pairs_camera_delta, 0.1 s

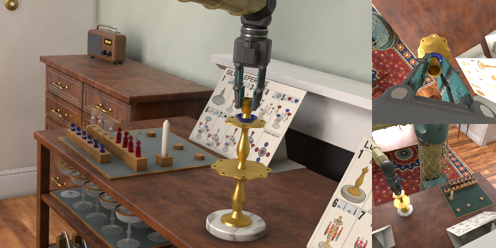R 148 -57 1476, -6 96 27, 96 13 -26, 26. Base. Camera 657, 7 -96 -26

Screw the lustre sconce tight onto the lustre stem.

position x=-1 y=+0 z=-2 rotation rx=-1.7 ry=+23.9 rz=+7.1 grip=-26 | base forward=+0 left=+0 turn_left=+0.0
